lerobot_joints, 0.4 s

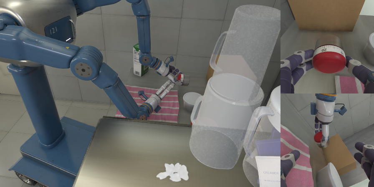R joints 82 -17 55 119 -77 -132, 609 160 90, 25 97 4, 42 -15 90, 108, tips 0 -63 145, 12 62 147, -12 62 147. L joints 112 8 105 15 52 84, 645 328 67, 78 28 -55, 33 -94 -2, 53, tips 0 39 145, 12 -32 147, -12 -30 146. Torso joints 665. Camera 809 -658 717, -30 73 -61, 92 38 1
{"right_j1.pos": 82.4, "right_j2.pos": -17.4, "right_j3.pos": 54.7, "right_j4.pos": 118.7, "right_j5.pos": -76.5, "right_j6.pos": -131.9, "right_grip.pos": 86, "right_thumb_x.pos": 0.0, "right_thumb_y.pos": -63.3, "right_thumb_z.pos": 145.5, "right_index_x.pos": 11.5, "right_index_y.pos": 61.9, "right_index_z.pos": 146.6, "right_middle_x.pos": -11.5, "right_middle_y.pos": 61.9, "right_middle_z.pos": 146.6, "left_j1.pos": 111.7, "left_j2.pos": 7.9, "left_j3.pos": 105.2, "left_j4.pos": 15.3, "left_j5.pos": 52.0, "left_j6.pos": 83.7, "left_grip.pos": 42, "left_thumb_x.pos": 0.0, "left_thumb_y.pos": 39.5, "left_thumb_z.pos": 145.4, "left_index_x.pos": 11.5, "left_index_y.pos": -31.5, "left_index_z.pos": 146.5, "left_middle_x.pos": -11.5, "left_middle_y.pos": -30.1, "left_middle_z.pos": 146.3, "t1.pos": 665.2}

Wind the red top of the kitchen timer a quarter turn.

{"right_j1.pos": 82.5, "right_j2.pos": -17.4, "right_j3.pos": 54.8, "right_j4.pos": 118.8, "right_j5.pos": -76.5, "right_j6.pos": -132.0, "right_grip.pos": 86, "right_thumb_x.pos": 0.0, "right_thumb_y.pos": -63.4, "right_thumb_z.pos": 145.2, "right_index_x.pos": 11.5, "right_index_y.pos": 62.2, "right_index_z.pos": 146.5, "right_middle_x.pos": -11.5, "right_middle_y.pos": 62.2, "right_middle_z.pos": 146.5, "left_j1.pos": 121.4, "left_j2.pos": 8.6, "left_j3.pos": 115.2, "left_j4.pos": 3.2, "left_j5.pos": 43.9, "left_j6.pos": 98.4, "left_grip.pos": 30, "left_thumb_x.pos": 0.0, "left_thumb_y.pos": 3.8, "left_thumb_z.pos": 134.5, "left_index_x.pos": 11.5, "left_index_y.pos": -2.0, "left_index_z.pos": 137.5, "left_middle_x.pos": -11.5, "left_middle_y.pos": -2.5, "left_middle_z.pos": 137.4, "t1.pos": 665.3}
